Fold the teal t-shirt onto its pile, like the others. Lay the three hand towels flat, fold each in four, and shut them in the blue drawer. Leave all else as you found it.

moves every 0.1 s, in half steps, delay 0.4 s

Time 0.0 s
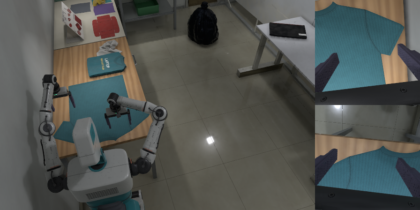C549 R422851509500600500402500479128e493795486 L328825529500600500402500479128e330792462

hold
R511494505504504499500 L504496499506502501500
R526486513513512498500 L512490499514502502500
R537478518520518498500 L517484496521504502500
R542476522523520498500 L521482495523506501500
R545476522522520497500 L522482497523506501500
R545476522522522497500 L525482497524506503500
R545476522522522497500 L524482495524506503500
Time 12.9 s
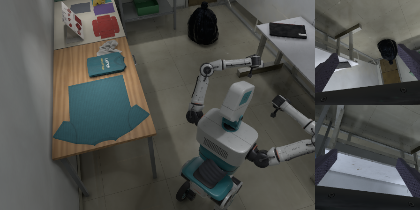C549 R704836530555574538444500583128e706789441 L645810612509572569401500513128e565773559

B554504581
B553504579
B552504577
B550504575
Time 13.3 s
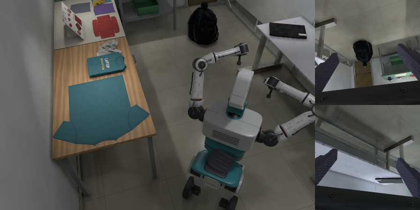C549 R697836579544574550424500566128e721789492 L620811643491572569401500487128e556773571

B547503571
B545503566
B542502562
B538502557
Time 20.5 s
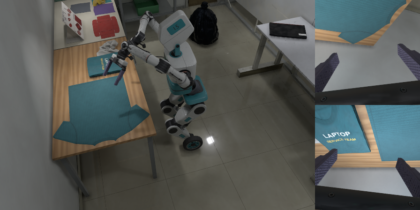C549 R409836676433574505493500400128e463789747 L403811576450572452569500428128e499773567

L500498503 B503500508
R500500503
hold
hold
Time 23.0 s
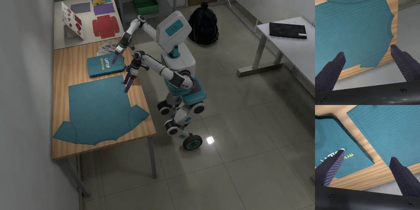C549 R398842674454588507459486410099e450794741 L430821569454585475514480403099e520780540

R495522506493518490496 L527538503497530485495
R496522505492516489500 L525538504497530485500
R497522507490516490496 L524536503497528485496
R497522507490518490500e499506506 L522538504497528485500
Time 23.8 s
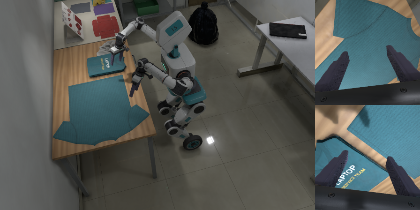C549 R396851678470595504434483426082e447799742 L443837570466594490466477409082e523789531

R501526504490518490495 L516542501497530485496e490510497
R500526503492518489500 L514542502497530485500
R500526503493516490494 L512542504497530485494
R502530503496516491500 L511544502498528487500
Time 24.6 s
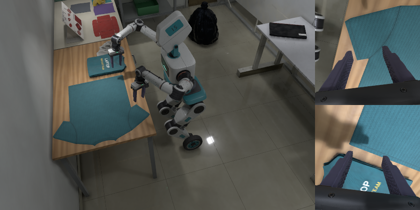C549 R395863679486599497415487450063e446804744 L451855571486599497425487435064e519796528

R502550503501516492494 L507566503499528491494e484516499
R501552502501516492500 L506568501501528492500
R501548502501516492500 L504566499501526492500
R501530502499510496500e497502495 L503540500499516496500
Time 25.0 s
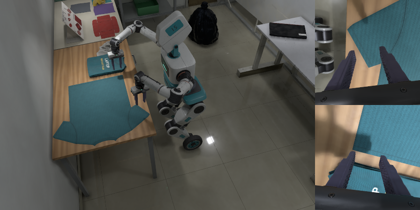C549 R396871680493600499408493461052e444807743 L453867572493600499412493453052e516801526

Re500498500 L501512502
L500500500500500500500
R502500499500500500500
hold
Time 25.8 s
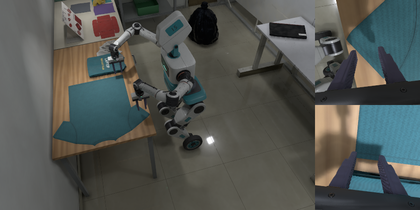C549 R396883681500600500403500475046e441811741 L454883572500600500403500475046e512807525

R497534502 L498534497
R498528501499500498500 L499528498
R499524498 L499522498
R499518498 L500518500
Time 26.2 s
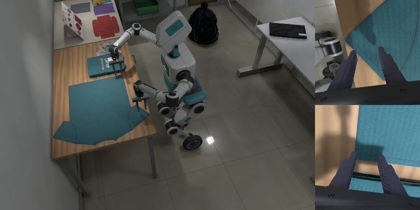C549 R396887681500600500403500475046e441812741 L454887572500600500403500475046e511808525

R500514500 L500516500e498500501
R500512500 L500512500
R500512500 L498510501
R500508500 L500508500
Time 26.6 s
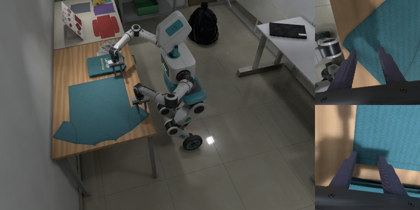C549 R395893681501600500403500475046e440815741 L453893572500600500403500475046e510811524

R500506500 L500506500
hold
hold
hold
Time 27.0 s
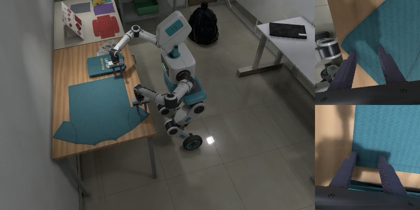C549 R395896681500600500403500475046e439816741 L453896572500600500403500475046e509811525

hold
R500504500502500499490 L500504500500500500490
R500504500502500499490 L500504500500500500490
R500504500500500500490 L500504500500500500490
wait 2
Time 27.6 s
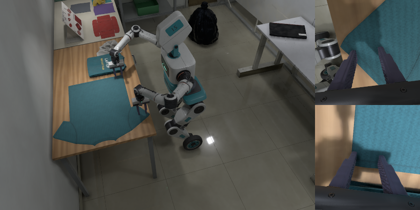C549 R395896681500600500403500475046e439817741 L453896572500600500403500475046e509812525

hold
R501504502500500497490 L500502500500500500492
R501504502500500497490
hold
L500504500500500500504
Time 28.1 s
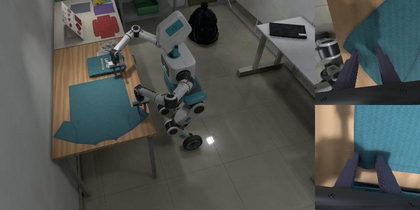C549 R395896681500600500403500475036e439816741 L453896572500600500403500475036e509812525

R501504502500500500503
hold
hold
R500504500502500499490 L500504500500500500490
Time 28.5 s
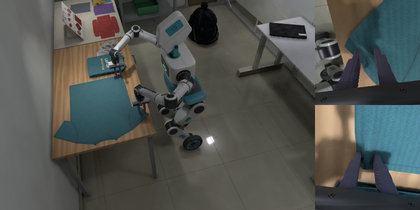C549 R395896681500600500403500475027e439817741 L453896572500600500403500475029e509812525

R500504500502500499490 L500504500500500500490
R500504500500500500490 L500504500500498500490
hold
hold
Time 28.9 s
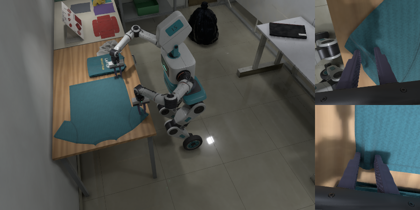C549 R395896681500600500403500475029e439817741 L453896572500600500403500475029e509812524

hold
hold
R501504502500500497503
R501504502500500497492 L502504499502500499493
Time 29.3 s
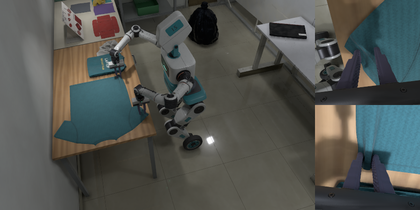C549 R395896681499600500403499475020e439816741 L453896572500600500403500474029e509812525

hold
R500504500500500500490 L500504500500500500493
hold
hold
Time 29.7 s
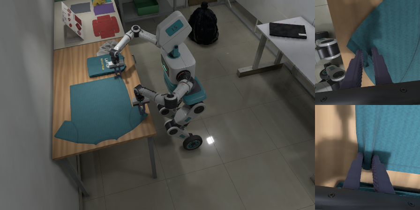C549 R395896681500600500403500475021e439817741 L453896572500600500403500474020e509812525

hold
hold
hold
R501504502502500499494 L500504500500500500493
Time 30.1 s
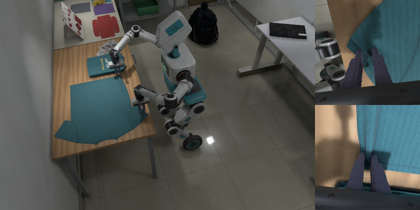C549 R395896681500600500403500475012e439817741 L453896572500600500403500474018e509812524

R501504502502500499493 L500504500500500500493
R500504500500500500493
hold
hold
hold
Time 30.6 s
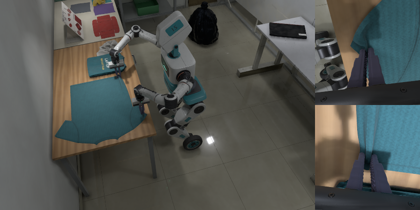C549 R395896681500600500403500475013e439817741 L453896572500600500403500474005e509812524

hold
hold
hold
hold
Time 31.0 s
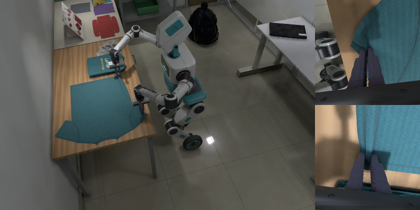C549 R395896681500600500403500475013e439817741 L453896572500600500403500474005e509812524

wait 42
R507498503 L506498501
R512492504500500497500 L508492501
R515488504e505488504 L511488502
R512486504 L512486504
R515488504 L512484504
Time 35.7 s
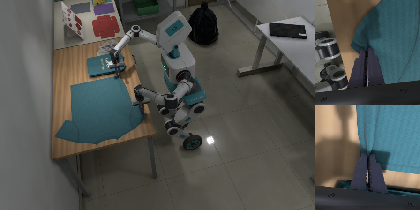C549 R395896681500600500403500475005e439817741 L453896572500600500403500474005e509812524

R518490504 L512482504499502498500
R518490504 L514482502
R518492504 L515482504
R521492505 L515482504
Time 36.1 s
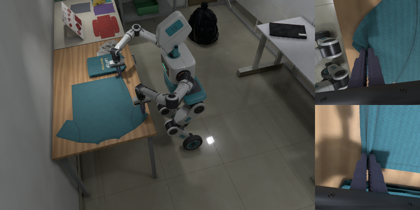C549 R398894682501600500403501475005e441815742 L456894572500600500403500474004e511811524

R522492507 L518480504
R525492507 L518480504
R525492507 L518480504
R526494506 L521478505e516488498
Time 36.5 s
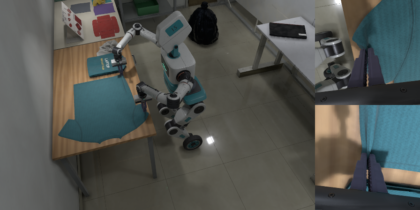C549 R402892683501600500403501475005e442814745 L459890573500600500403500475004e513810523

R527494508 L521476505e516486498
R530494508 L522476507
R533494508 L522476507
R533494508 L523476505
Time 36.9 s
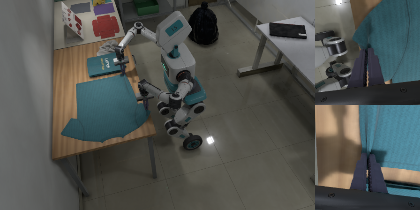C549 R408890684501600500403500475005e445813749 L463885574500600500403500475004e516809523

R533494508 L523474505
R536496509 L525472507
R537496511 L527472508
R539496509 L527472508
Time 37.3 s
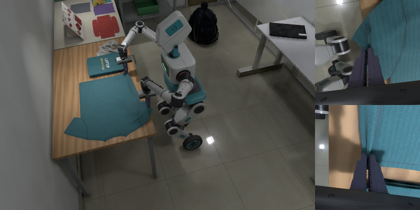C549 R415888687500600500403500475005e448813754 L468879575500600500403500475004e521806522

R540498511e518494514 L529472506
R541498510e517500517 L529470506
R540498511e516504516 L527470508
R525500507e510502510 L516482506
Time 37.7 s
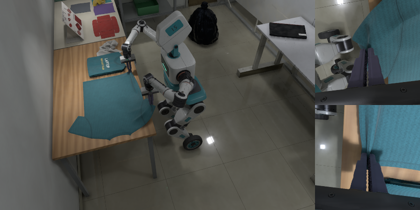C549 R422888688500600500403500475005e451814757 L473873577500600500403500475004e523805522

Re502502503 L506494501
hold
R500500500
hold
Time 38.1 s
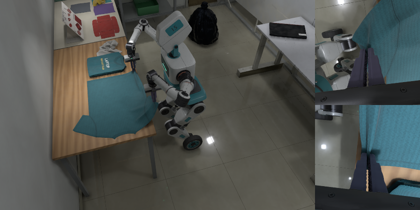C549 R431887691500600500403500475005e455814761 L479867578500600500403500475004e527804521

hold
hold
hold
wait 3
R494492499 L479490495
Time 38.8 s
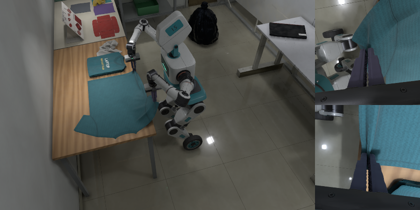C549 R431887691501600500403501475005e455814761 L479867578500600500403500475004e528803521

R492484499 L459480490e483486510
R488482496 L447478488500498500500e478482513
R486484498 L446480489e475486513
R483488497501500502500 L445486488e472490512
R483492497 L444490486501500502500e469494512
R482496496501500494500 L441496486e468496513
